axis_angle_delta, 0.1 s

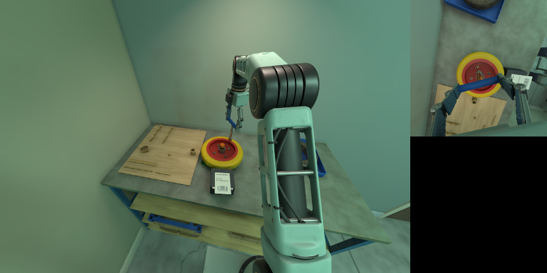R 613 121 1173, 1 0 -100, -87 -50 -1, 98. Base. Camera 3 151 1593, 74 14 -65, 19 -98 0

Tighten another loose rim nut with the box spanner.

position: -1.6 0.4 0.5; rotation: -0.01 0.00 1.00 24.0; gripper: 8.9
base: 0.0 0.0 0.0
